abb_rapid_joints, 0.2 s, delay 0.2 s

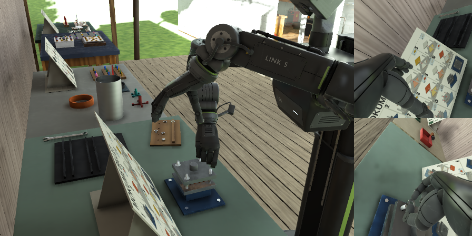R joints 97 3 -100 90 94 -44 3, 431 183 116, 0 0 -100, 12 99 0, 5, tips 15 26 91, 15 50 92, 6 36 58, -8 35 51, -18 34 46. L joints 131 61 -111 99 100 -67 18, 539 271 312, 0 0 -100, -94 34 0, 81, tips 13 10 103, 18 -89 104, 3 -90 105, -11 -90 102, -24 -88 86. Torso joints 689. Base. Camera 641 927 619, -13 -90 -42, -99 15 0
T_ROB_R: MoveAbsJ [96.5,3.5,-99.9,89.9,94.3,-43.6,3.5], vmax, fine, tool0;
T_ROB_R: g_MoveTo 4.5;
T_ROB_R: Set_thumb [14.6,26.1,90.6];
T_ROB_R: Set_index [15.0,50.0,91.9];
T_ROB_R: Set_middle [5.6,36.4,57.5];
T_ROB_R: Set_ring [-8.5,34.5,51.3];
T_ROB_R: Set_little [-18.1,33.8,46.3];
T_ROB_L: MoveAbsJ [131.4,60.6,-110.6,99.2,100.4,-67.2,18.4], vmax, fine, tool0;
T_ROB_L: g_MoveTo 80.6;
T_ROB_L: Set_thumb [12.6,10.3,103.3];
T_ROB_L: Set_index [17.7,-89.1,104.2];
T_ROB_L: Set_middle [3.4,-89.5,105.2];
T_ROB_L: Set_ring [-10.5,-90.1,102.1];
T_ROB_L: Set_little [-23.7,-87.9,85.7];
Set_torso [688.8];
Set_base [0.0,0.0,0.0];

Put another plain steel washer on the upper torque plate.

T_ROB_R: MoveAbsJ [95.9,3.3,-100.3,89.6,93.8,-43.2,3.0], vmax, fine, tool0;
T_ROB_R: g_MoveTo 0.0;
T_ROB_R: Set_thumb [14.9,28.9,89.6];
T_ROB_R: Set_index [16.1,47.2,90.6];
T_ROB_R: Set_middle [5.6,36.4,57.9];
T_ROB_R: Set_ring [-8.6,34.7,51.2];
T_ROB_R: Set_little [-17.8,33.9,46.3];
Set_base [-0.1,0.2,0.0];
